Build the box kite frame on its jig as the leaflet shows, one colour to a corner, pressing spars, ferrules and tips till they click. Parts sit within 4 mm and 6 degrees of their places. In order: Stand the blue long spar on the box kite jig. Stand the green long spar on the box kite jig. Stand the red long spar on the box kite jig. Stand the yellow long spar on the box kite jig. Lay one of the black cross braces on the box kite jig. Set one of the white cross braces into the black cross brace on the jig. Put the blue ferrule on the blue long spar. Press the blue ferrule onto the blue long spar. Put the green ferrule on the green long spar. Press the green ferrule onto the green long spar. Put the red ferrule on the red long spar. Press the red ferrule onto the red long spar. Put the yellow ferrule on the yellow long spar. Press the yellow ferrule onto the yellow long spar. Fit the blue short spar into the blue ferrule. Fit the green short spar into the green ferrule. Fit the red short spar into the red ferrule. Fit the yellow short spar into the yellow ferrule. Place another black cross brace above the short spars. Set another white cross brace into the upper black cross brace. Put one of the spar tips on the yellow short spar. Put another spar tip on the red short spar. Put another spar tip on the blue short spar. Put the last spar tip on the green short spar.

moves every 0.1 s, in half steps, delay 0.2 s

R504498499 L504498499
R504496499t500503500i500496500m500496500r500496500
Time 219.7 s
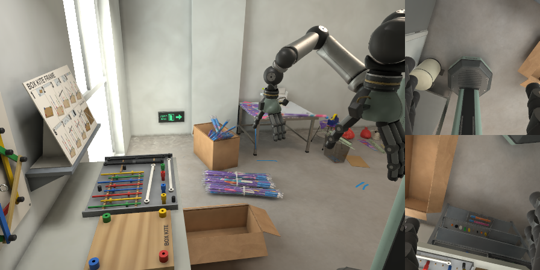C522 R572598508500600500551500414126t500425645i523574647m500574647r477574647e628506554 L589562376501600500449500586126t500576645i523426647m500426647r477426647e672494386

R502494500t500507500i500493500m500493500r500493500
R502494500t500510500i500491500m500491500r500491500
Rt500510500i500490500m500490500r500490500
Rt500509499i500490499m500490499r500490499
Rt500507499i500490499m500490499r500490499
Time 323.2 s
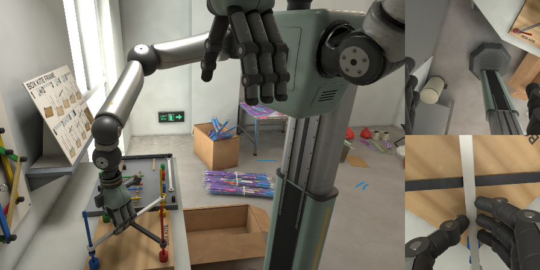C522 R439638407504600500581497442006t500487644i523512646m500511647r477511645e454523466 L512516343501600500453500588126t500576645i523426647m500426647r477426647e588440339

hold
R501504504
R501510504
R502514502
R502512502
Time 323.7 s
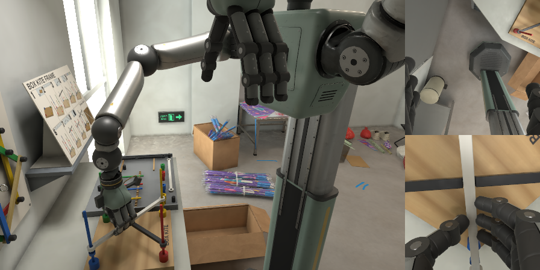C522 R439640407504600500581497442006t500487644i523512646m500511647r477511645e454524466 L512516343501600500453500588126t500576645i523426647m500426647r477426647e588440339

R501508504
R501504504
hold
hold
hold
Rt500513495i500496499m500491496r500497499
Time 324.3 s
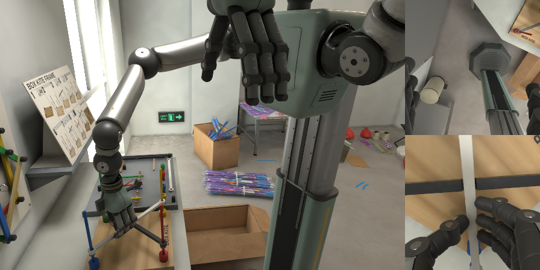C522 R439642407504600499581497442007t500487644i523512646m500512647r477512646e455526465 L512516343501600500453500588126t500576645i523426647m500426647r477426647e588440339

Rt500497503i500514505m500508503r500515505
Rt500469508i500556503m500532506r500557503
R502502502t500450505i500580488m500547504r500577491
Rt500446498i500563484m500544499r500564484
Rt500465495i500533485m500535494
Rt500479494i500513491r500514491
Rt500488496i500511492r500510492
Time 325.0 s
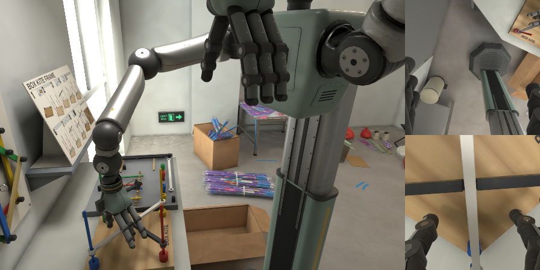C522 R439642407504600500581497442110t500436649i523590638m500564650r477591638e455526465 L512516343501600500453500588126t500576645i523426647m500426647r477426647e588440339

Rt500491496r500509493
R500486502t500499498i500506495m500498499
R501466504t500505499m500494499
R501436506498496500500t500509500m500491500
R504404509498492500500t500510500m500490500
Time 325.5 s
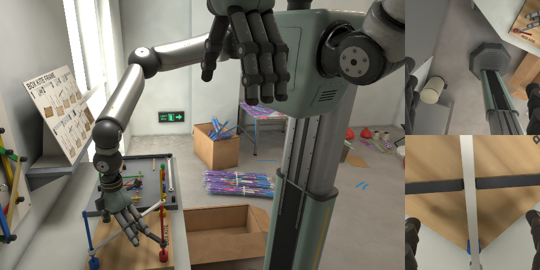C522 R439639407504600500581497442124t500428645i523602630m500570647r477602629e454524466 L512516343501600500453500588126t500576645i523426647m500426647r477426647e588440339

R508390523500488500500t500510500m500490500e482418534
R513386536500484500500t500508500m500489500e484416548
R516396554500482500500t500506499m500489499e489430561
R521408571500482498500t500506499m500489499e491436577
R526428589502482498500t500506500m500489500
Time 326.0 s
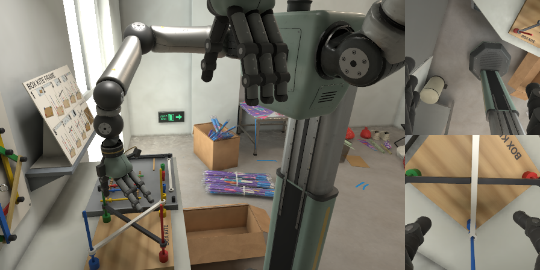C522 R442608417503600499589497454092t500442645i523602629m500552646r477603629e449503480 L512516343501600500453500588126t500576645i523426647m500426647r477426647e588441339

R528448601502482498500t500507500m500489501
R532472610500482498500t500508500m500489501
R535494614500482500500t500509500m500488500
R534516610502482500500t500509500m500488500
R531538606502484498500t500509500m500495500
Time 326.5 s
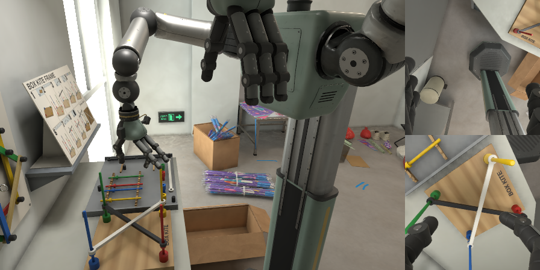C522 R449599442503600499595497469068t500451645i523602629m500537647r477603629e450495509 L512516343501600500453500588126t500576645i523426647m500426647r477426647e588441339

R532556600500486498500t500509500m500495500e519546584
R528568590500488500500t500509500e520554580
R527580585500490500500t500510500e523566573
R526586579500490500500t500503500m500498500e527562560
R523590571500490500500t500505499i500499502m500490498r500499501e527560546
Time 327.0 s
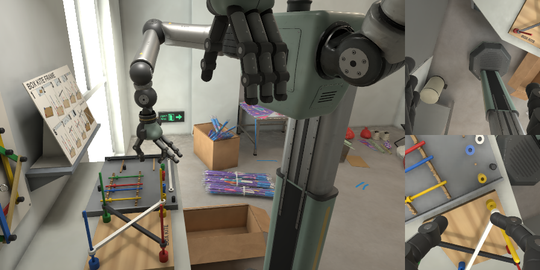C522 R458618471504600499598496482046t500464645i523602629m500528647r477603629e456507533 L512516344501600500453500588126t500576645i523426647m500426647r477426647e588440339

R521596561500492500500t500502500i500501500m500500499r500499500e522558535
R517592548500494502500t500505500m500502500
R509574527500496502500t500504500r500501499
R507558515r500502498e504534499
R505538505498498500500e506530501
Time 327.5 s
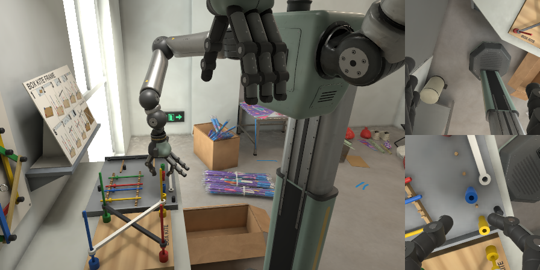C522 R461641483504600500599496488041t500469645i523602629m500527646r477599632e460521540 L512516344501600500453500588126t500576645i523426647m500426647r477426647e588441339

R504524501r500504496e504520499
R502512500r500504496
hold
R502500500
hold
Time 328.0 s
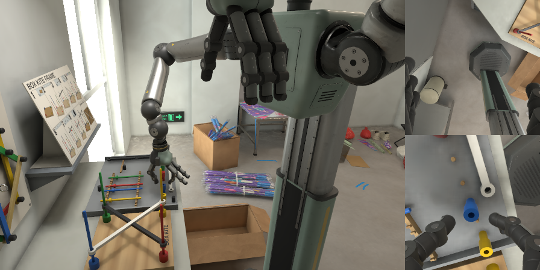C522 R462647484504600499599496489040t500470645i523602630m500527647r477599632e461526540 L512516344501600500453500588126t500576645i523426647m500426647r477426647e588440339

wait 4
R502498498
hold
hold
hold
R502512502502500502500t500504500i500501499m500497500r500504497
R503524504t500507500m500493500
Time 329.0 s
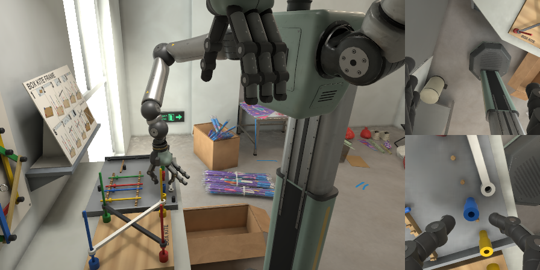C522 R462647483504600499599496489040t500470645i523602630m500527647r477599632e461526540 L512516344501600500453500588126t500576645i523426647m500426647r477426647e588440339

R502524502t500510500m500490500
R502516500t500511500m500489500
Rt500504499i500501499m500495499r500499500
Rt500501500m500499500r500500499
Rt500501500m500499500r500501499
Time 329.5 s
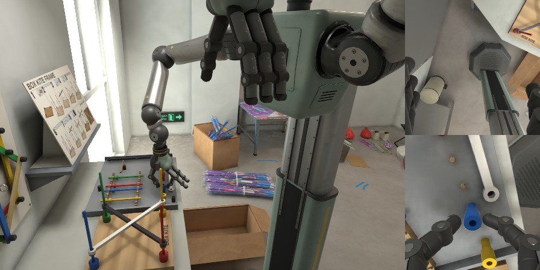C522 R461653484503600500599497489019t500480645i523601630m500517647r477602629e461529538 L511516343501600500453500588126t500576645i523426647m500426647r477426647e588440339

Rt500505499i500501499m500493498r500500501
Rt500510497i500498502m500485495r500498502
Rt500513495i500495504m500481492r500494505
Ri500493506r500494505
Rt500513495i500493505r500494505
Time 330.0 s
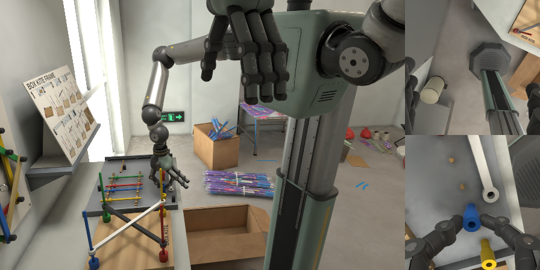C522 R462652484503600500599497489015t500482645i523599632m500514646r477601631e461529538 L512516344501600500453500588126t500576645i523426647m500426647r477426647e588440339

Ri500495503r500494505
R502490500i500496502m500482492r500493505
R502476500i500494504r500493504
R502456500i500493504r500494504
R499436496500498500500r500493504
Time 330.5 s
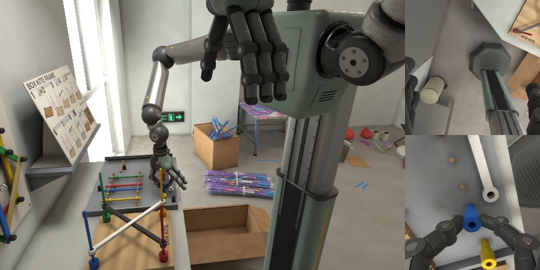C522 R461651484503600500599497489014t500482644i523589639m500514646r477591638e461527539 L512516344501600500453500588126t500576645i523426647m500426647r477426647e588440339

R491414481500494500500
R483400462500492500500i500497501e486454488
R474396448502488500500i500497501r500497501e476456468
R469402439502486498500i500496501r500497501e472458454
R465406427502484498500i500497501r500497501e470462446
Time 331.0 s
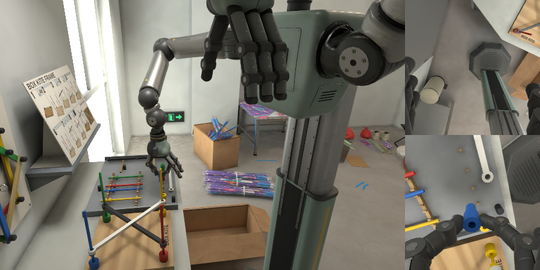C522 R459630478503600499600497494014t500482644i523581644m500514646r477583643e460517540 L512516344501600500453500588126t500576645i523426647m500426647r477426647e588441339

R464412425502484500500r500497501e468464437
R464420423500482500500e471456430
R461420420500482500500e473440419
R460422414500482500500e478428409
R459428410500482500500e485430403
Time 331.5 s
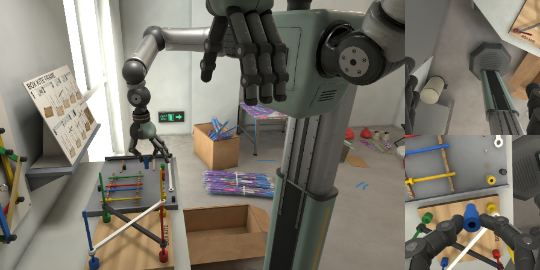C522 R448605459503600501599497510014t500483644i523578645m500514646r477578645e452504523 L512516343501600500453500588126t500576645i523426647m500426647r477426647e588440339

R461436405500482500500e491444402
R462446403500482500500e498452397
R461454395500482502500e504460386
R465468395500484502500e508482383
R468484388498486500500e513500378
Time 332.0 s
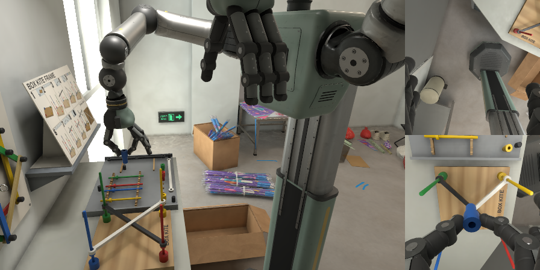C522 R437588433504600502596496527014t500483644i523578645m500514646r477578645e450488495 L512516343501600500453500588126t500576645i523426647m500426647r477426647e588440339

R472498387498486500500
R474508387500486502500
R477516392500486502500
R482520410498486502500
R484518436498490502500
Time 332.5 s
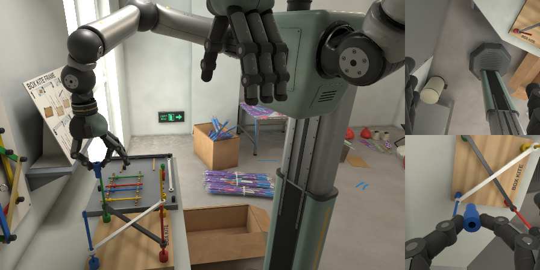C522 R427587398504600503591495542014t500483644i523578645m500514646r477578645e458492459 L512516343501600500453500588126t500576645i523426647m500426647r477426647e588440339

R490518465498492502500
R498520486498494502500
R500516500498496502500
R501508504
hold
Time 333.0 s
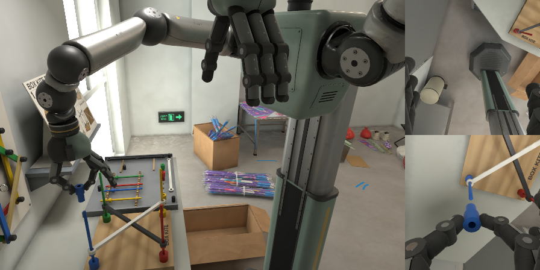C522 R425592387503600503588496548014t500483644i523578645m500514646r477578645e465499446 L512516343501600500453500588126t500576645i523426647m500426647r477426647e588440339

R503500504
hold
hold
hold
R501498506
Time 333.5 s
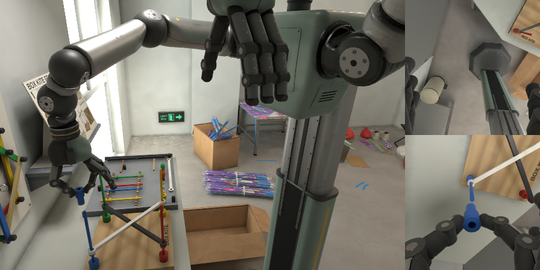C522 R425593387502600503587497548014t500483644i523578645m500514646r477578645e464499446 L512516343501600500453500588126t500576645i523426647m500426647r477426647e588440339

R501498508
R500498510
hold
hold
hold
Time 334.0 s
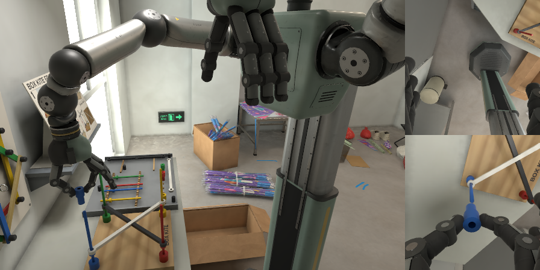C522 R424593388502600503587497548014t500483644i523578645m500514646r477578645e464499446 L512516343501600500453500588126t500576645i523426647m500426647r477426647e588440339

R505516505499500496500
R507530507
R507530505498500498500
R504518501
R504514501
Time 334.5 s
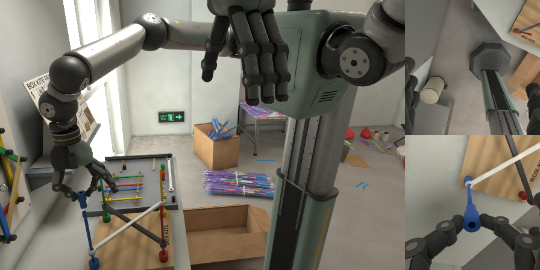C522 R425598388504600502587496548014t500483644i523578645m500514646r477578645e464502446 L512516343501600500453500588126t500576645i523426647m500426647r477426647e588440339

R506512501
R505506503
hold
hold
hold
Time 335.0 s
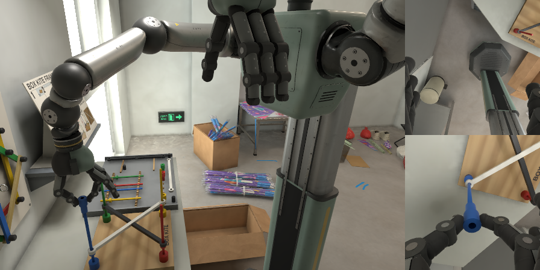C522 R426600387504600501587496548014t500483644i523578645m500514646r477578645e464504446 L512516343501600500453500588126t500576645i523426647m500426647r477426647e588440339

R501496506
R501490506
hold
hold
R505504503
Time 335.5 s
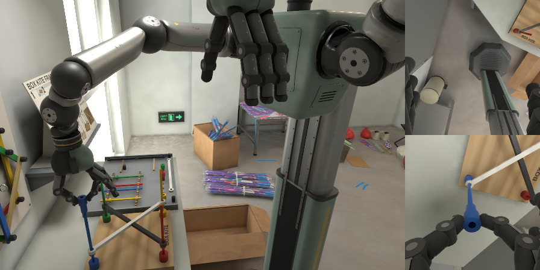C522 R425599388504600502587496548014t500483644i523578645m500514646r477578645e464503446 L512516343501600500453500588126t500576645i523426647m500426647r477426647e588440339

R505510503
R503508504
hold
hold
R501494506
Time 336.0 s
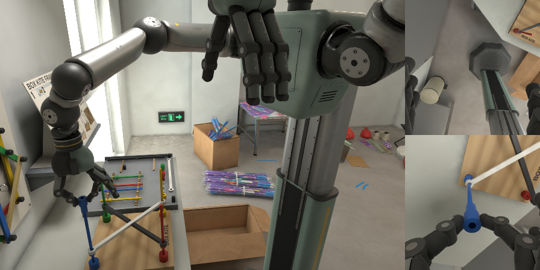C522 R426600387504600501587496548014t500483644i523578645m500514646r477578645e464504446 L512516343501600500453500588126t500576645i523426647m500426647r477426647e588440339

R501482506
R501470504
R503464506
R503472506
R503484506
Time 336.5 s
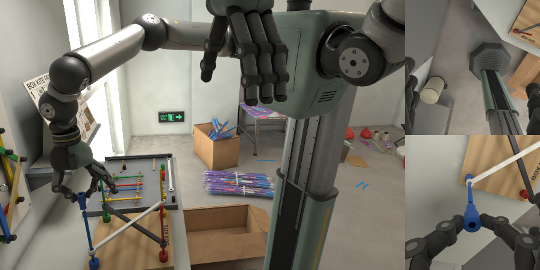C522 R425595388504600502587496548014t500483644i523578645m500514646r477578645e463501447 L512516343501600500453500588126t500576645i523426647m500426647r477426647e588440339

hold
R501498504
hold
hold
hold
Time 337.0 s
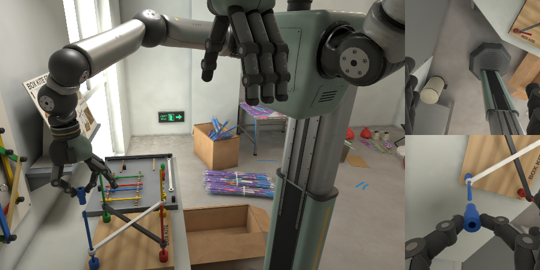C522 R425593388504600502587496548014t500483644i523578645m500514646r477578645e464500447 L512516343501600500453500588126t500576645i523426647m500426647r477426647e588440339

hold
hold
R503498504
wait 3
R500516510500500498500
R497530515497500496500
